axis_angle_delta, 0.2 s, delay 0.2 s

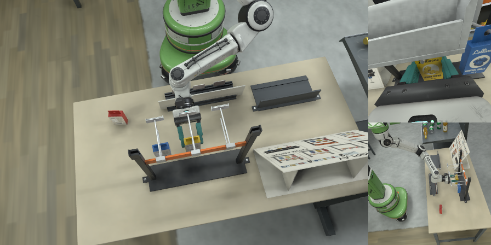R 933 -209 906, 97 -1 -23, -1 -100 -1, 54. Base. Camera 1240 -252 1842, -38 3 -92, 19 98 -5

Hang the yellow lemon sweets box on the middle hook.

position: 0.1 0.0 0.1; rotation: 0.89 0.34 0.31 0.2; gripper: 7.3
base: 0.0 0.0 0.0
